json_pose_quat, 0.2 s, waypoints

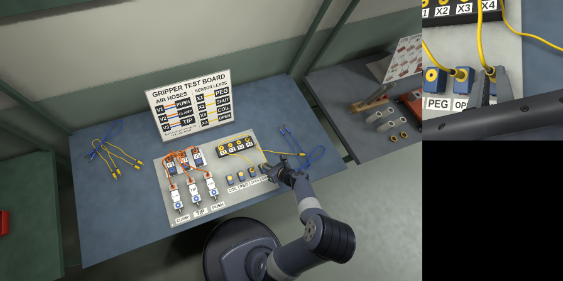R 467 -189 73, 61 17 -78, 26 -97 0, 12. Base. Camera 298 201 1086, 35 -16 -92, -34 -94 3
{"arm": {"position": [0.467, -0.189, 0.073], "rotation": [0.046, -0.934, -0.123, -0.332], "gripper": 0.012}, "base": [0.000, 0.000, 0.000]}

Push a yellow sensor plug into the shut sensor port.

{"arm": {"position": [0.467, -0.189, 0.067], "gripper": 0.000}}
